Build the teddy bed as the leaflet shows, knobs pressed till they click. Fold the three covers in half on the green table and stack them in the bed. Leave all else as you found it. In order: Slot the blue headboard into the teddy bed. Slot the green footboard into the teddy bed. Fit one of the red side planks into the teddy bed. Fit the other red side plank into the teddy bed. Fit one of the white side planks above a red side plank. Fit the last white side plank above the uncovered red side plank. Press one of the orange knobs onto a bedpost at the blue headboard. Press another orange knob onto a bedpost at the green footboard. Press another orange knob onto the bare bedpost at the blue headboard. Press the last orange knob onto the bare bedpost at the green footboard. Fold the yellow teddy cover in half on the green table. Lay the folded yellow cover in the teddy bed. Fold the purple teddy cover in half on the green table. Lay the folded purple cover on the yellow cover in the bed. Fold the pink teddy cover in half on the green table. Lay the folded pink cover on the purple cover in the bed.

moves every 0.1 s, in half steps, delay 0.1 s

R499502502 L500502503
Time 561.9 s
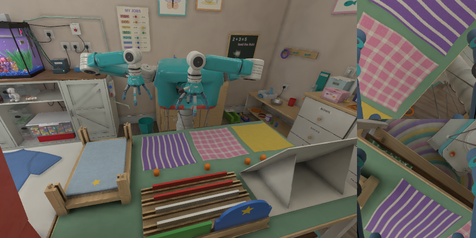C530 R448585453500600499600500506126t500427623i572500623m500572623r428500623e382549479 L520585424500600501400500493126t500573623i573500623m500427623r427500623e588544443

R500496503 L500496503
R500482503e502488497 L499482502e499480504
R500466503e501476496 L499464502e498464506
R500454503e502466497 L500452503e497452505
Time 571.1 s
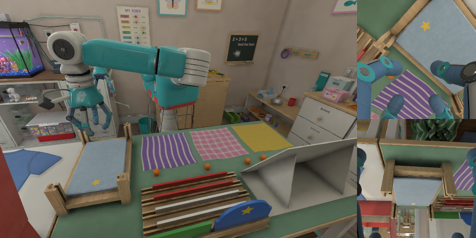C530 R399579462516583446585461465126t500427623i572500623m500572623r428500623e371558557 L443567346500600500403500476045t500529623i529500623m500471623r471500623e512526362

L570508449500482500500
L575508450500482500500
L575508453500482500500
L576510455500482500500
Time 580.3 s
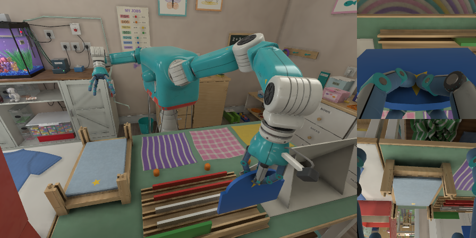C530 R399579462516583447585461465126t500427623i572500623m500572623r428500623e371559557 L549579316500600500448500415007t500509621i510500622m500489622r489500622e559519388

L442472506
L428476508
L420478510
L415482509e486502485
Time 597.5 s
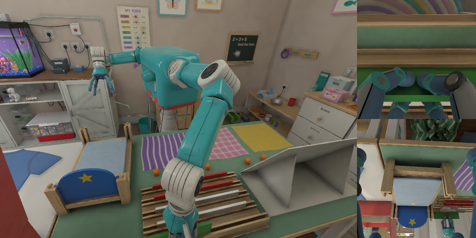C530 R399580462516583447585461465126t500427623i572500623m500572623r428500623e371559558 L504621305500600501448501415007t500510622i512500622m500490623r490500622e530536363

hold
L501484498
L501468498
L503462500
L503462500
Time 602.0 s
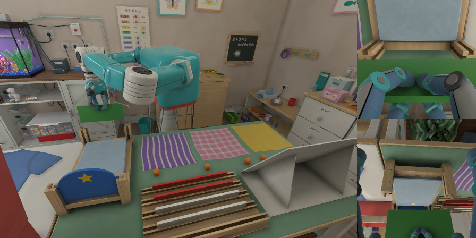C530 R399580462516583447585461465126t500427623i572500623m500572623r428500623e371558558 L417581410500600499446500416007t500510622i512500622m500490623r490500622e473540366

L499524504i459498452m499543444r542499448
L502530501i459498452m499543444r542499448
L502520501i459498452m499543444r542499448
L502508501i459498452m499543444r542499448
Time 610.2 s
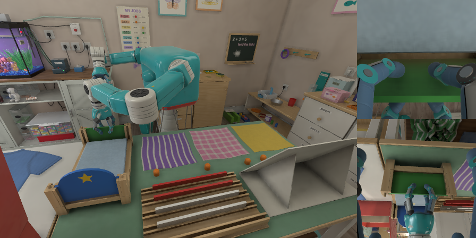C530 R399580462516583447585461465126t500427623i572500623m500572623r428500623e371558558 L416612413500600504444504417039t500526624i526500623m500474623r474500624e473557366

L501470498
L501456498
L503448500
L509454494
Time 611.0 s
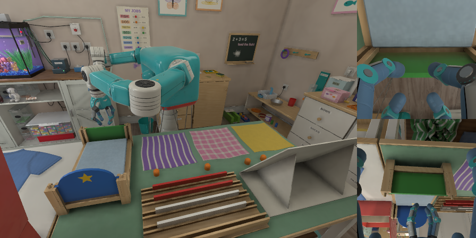C530 R399580462516583447585461465126t500427623i572500623m500572623r428500623e371559558 L420596409500600503445503416039t500526624i526500623m500474623r474500624e478548364

L575486435497496500500
L579490436
L579494441498498499500
L572498446
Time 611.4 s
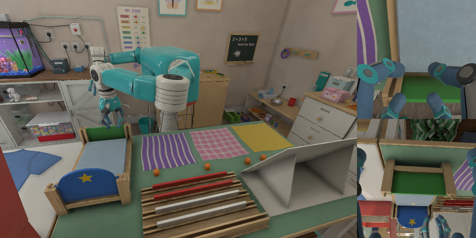C530 R399580462516583447585461465126t500427623i572500623m500572623r428500623e371559558 L436593395499600502447501415039t500526624i526500623m500474623r474500624e499542359

L568502452498498499500
L567506454
L569510454
L571512455
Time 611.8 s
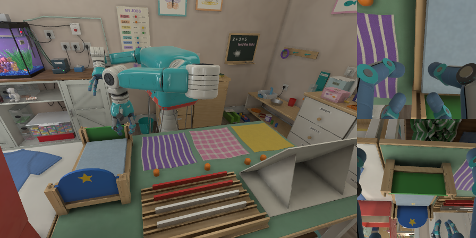C530 R399580462516583447585461465126t500427623i572500623m500572623r428500623e371559558 L451593384500600501448500415039t500526624i526500623m500474623r474500624e520533361

L571514455
L570516456
L572518458
L573520459
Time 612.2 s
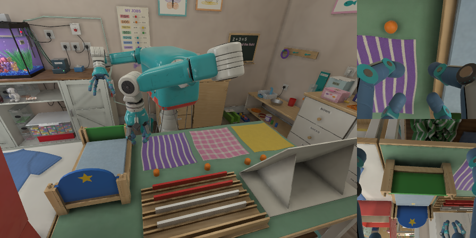C530 R399580462516583447585461465126t500427623i572500623m500572623r428500623e371559558 L467595374500600501448501415039t500526624i526500623m500474623r474500624e536521370

L571520462e542464542
L570522466
L571524469499500502500
L570526474
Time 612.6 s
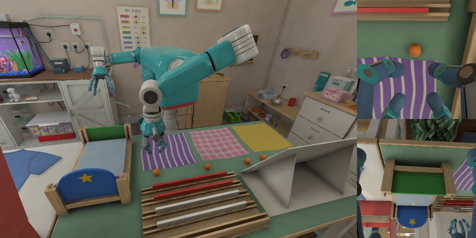C530 R399580462516583447585461465126t500427623i572500623m500572623r428500623e371558558 L482600365500600501448501415039t500526624i526500623m500474623r474500624e545513379

L568526477
L573532480
L579538482
L580546483
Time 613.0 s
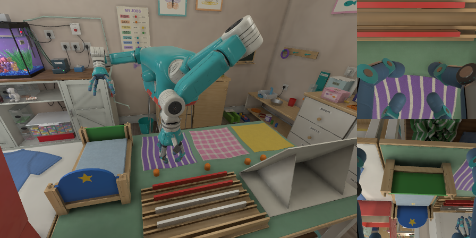C530 R399580462516583447585461465126t500427623i572500623m500572623r428500623e371558558 L498605360499600500448500415039t500526624i526500623m500474623r474500624e549508386

L575552487
L560558491
L545562492
L525562496
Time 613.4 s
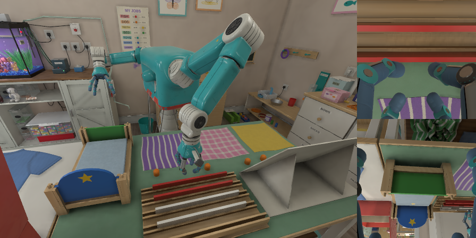C530 R399580462516583446585461465126t500427623i572500623m500572623r428500623e371558558 L514616357499600500448500415039t500526624i526500623m500474623r474500624e549508386

L507556500
L502546501
L500534500
L500520500
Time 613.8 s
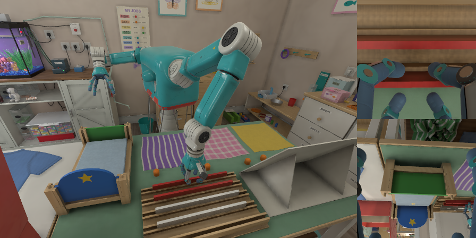C530 R399580462516583447585461465126t500427623i572500623m500572623r428500623e371558558 L517628356500600501448500415039t500526624i526500623m500474623r474500624e546513380

hold
hold
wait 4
L498502499
hold
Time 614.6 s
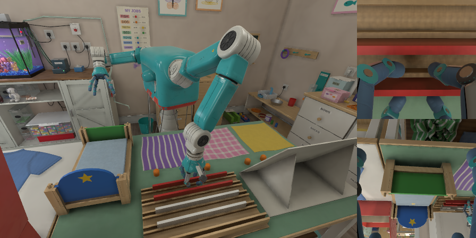C530 R399580462516583447585461465126t500427623i572500623m500572623r428500623e371558558 L517630356500600500448500415039t500526624i526500623m500474623r474500624e545514378

hold
hold
L500502503t500494500i495500500m500506500r506500500
hold
Lt500494500i495500500m500506500r506500500
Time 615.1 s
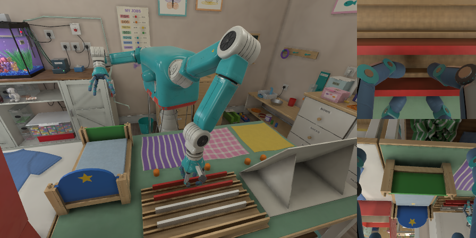C530 R399580462516583447585461465126t500427623i572500623m500572623r428500623e371558558 L516630356500600500448500415034t500523624i524500623m500476624r476500624e545515378

Lt500494500i495500500m500506500r506500500
Lt500494500i495500500m500506500r506500500
Lt500494500i495500500m500506500r506500500
Lt500494499i494500499m500506499r507500499
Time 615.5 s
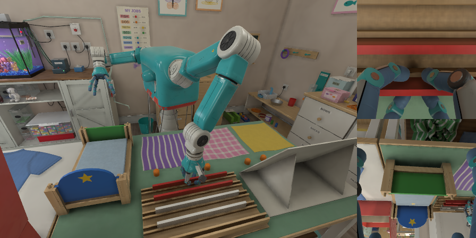C530 R399580462516583447585461465126t500427623i572500623m500572623r428500623e371558558 L516630356500600500448500415020t500516624i518500623m500483624r483500624e545515378

Lt500494499i494500499m500506499r507500499
Lt500499499i495500500m500506499r502500499
Li496500500m500501499
Lt500492496i491500496m500511495r513500494
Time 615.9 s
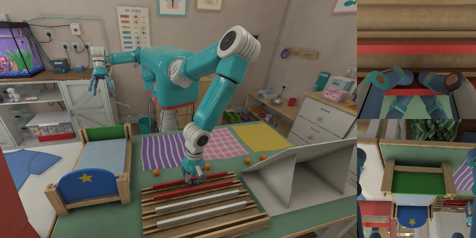C530 R399580462516583447585461465126t500427623i572500623m500572623r428500623e371558558 L516630356500600500448500415013t500513624i513500623m500487624r486500624e545515378

Lt500476485i472500479m500530478r533500477
Lt500466472i460500458m500542457r543500455
Lt500465467i459500451m500542450r544500448
Lm500542450
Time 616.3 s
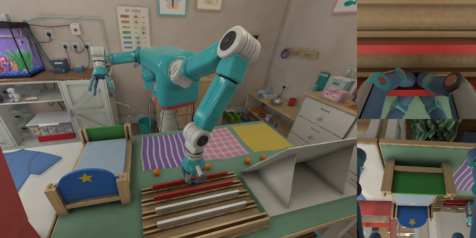C530 R399580462516583447585461465126t500427623i572500623m500572623r428500623e371558558 L516630356500600500448500415007t500510622i511500622m500489623r489500623e545515378

Lt500467469
hold
hold
L501492498e510496510
L501482498
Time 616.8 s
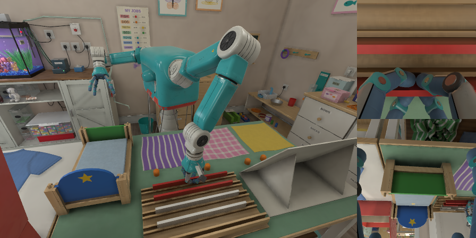C530 R399580462516583447585461465126t500427623i572500623m500572623r428500623e371558558 L516630356500600501448500415007t500509622i511500622m500489623r489500623e545515378

L503478500
L503478500
L500478503
L500478503
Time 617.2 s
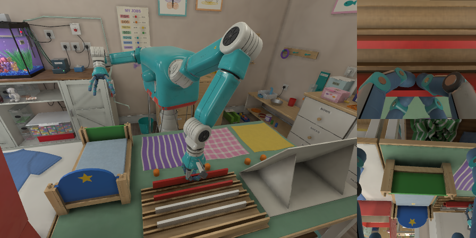C530 R399580462516583447585461465126t500427623i572500623m500572623r428500623e371558558 L517625356500600500448500415007t500509622i511500622m500489623r489500623e547512381

L500474500500504500500
L500468500500510500500
L502458501500516500500
L502448501500520500500
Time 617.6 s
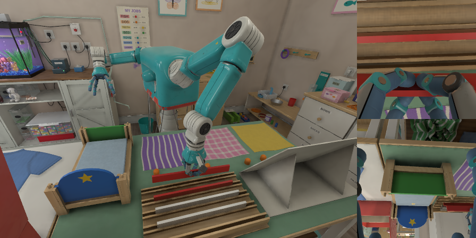C530 R399580462516583447585461465126t500427623i572500623m500572623r428500623e371558558 L516618356500600500444500417007t500509622i511500622m500489623r489500623e549509385

L498444503500524500500
L492446504500528500500
L484450506500530500500e521492529
L477454508500530500500
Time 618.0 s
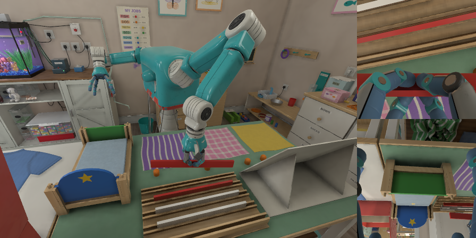C530 R399580462516583447585461465126t500427623i572500623m500572623r428500623e371558558 L515606357500600500429500430007t500509622i511500622m500489623r489500623e553504393

L469458512500530500500
L464462513500530500500t500468470m500542449
L457464516500530500500
L454468517500528500500
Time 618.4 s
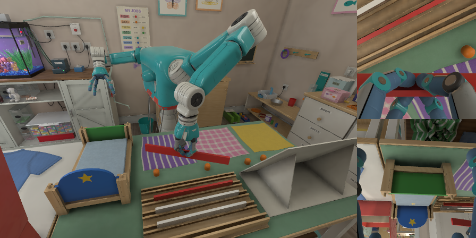C530 R399580462516583447585461465126t500427623i572500623m500572623r428500623e371558558 L508596359500600500415500448007t500509622i511500622m500489623r489500623e555504396

L454474517500528500500
L453478518502530501500
L454480517502530501500
L451482517500530500500
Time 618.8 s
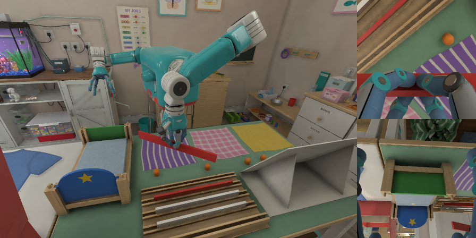C530 R399580462516583447585461465126t500427623i572500623m500572623r428500623e371558558 L497590363500600501405500468007t500509622i511500622m500489623r489500623e555505394

L450486519501528498500
L446488521501528498500
L443488521501530498500
L442488523500530500500
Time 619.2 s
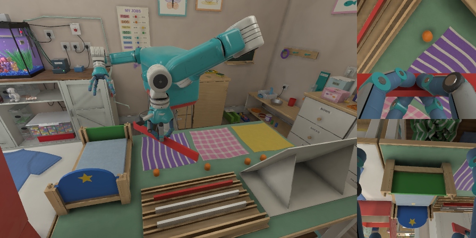C530 R399580462516583447585461465126t500427623i572500623m500572623r428500623e371558558 L486587367502600501400502490007t500509622i511500622m500489623r489500623e551508387

L439488523500528500500
L435488523501528498500
L432490520501530498500t500468471i459500450
L430492519501530498500
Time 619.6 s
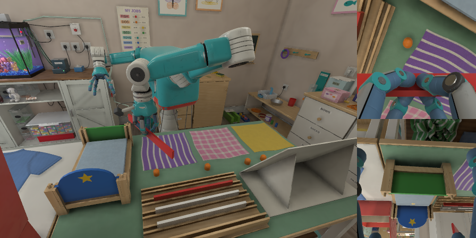C530 R399580462516583446585461465126t500427623i572500623m500572623r428500623e371558558 L472584372503600501401503513007t500509622i511500622m500489623r489500623e543515376

L432494516500530500500
L432496513500528500500
L430498509498528499500
L426500504500528497500
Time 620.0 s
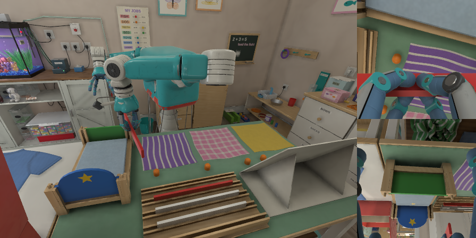C530 R399580462516583446585461465126t500427623i572500623m500572623r428500623e371558558 L456582375504600501406503534007t500509622i511500622m500489623r489500623e528526365

L423500497501520498500e416540477
L420502492500512500500
L414502490499508502500
L408506489499506502500
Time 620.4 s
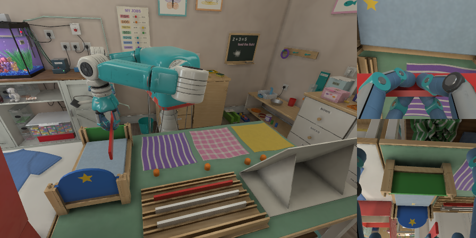C530 R399580462516583447585461465126t500427623i572500623m500572623r428500623e371559557 L438582374505600500412504547007t500509622i511500622m500489623r489500623e509536359

L406506488499506502500
L407506486499508502500
L414510486500508500500
L419512487500508500500t500469472m499542448
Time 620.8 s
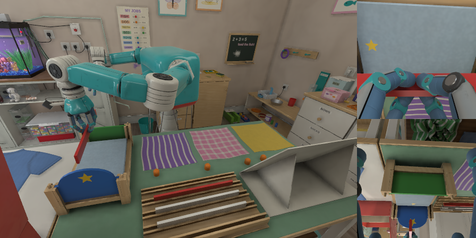C530 R399580462516583447585461465126t500427623i572500623m500572623r428500623e371559557 L418584371505600500414504552007t500509622i511500622m500489623r489500623e488543361

L432512489499508502500
L445516491499506502500
L460532491
L473548493
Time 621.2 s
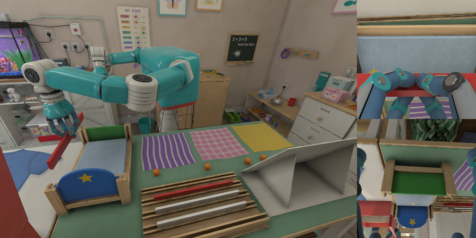C530 R399580462516583447585461465126t500427623i572500623m500572623r428500623e371559557 L403587369505600500417504556007t500509622i511500622m500489622r489500623e473545366

L485546497
L494536498
L498520499499500502500
hold
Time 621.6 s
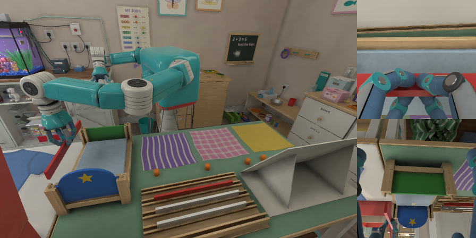C530 R399580462516583447585461465126t500427623i572500623m500572623r428500623e371559557 L400596368505600500417504556007t500509622i511500622m500489622r489500623e469550367

hold
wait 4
L503500502
hold
hold
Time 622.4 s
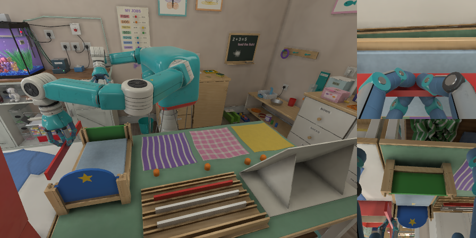C530 R399580462516583447585461465126t500427623i572500623m500572623r428500623e371559557 L400596368504600500417504556007t500509622i511500622m500489623r489500623e470550367

Lt499469473i459499449m499542448
hold
L502502501
L502506501
L502508501501500498500
L499510502
L499512502
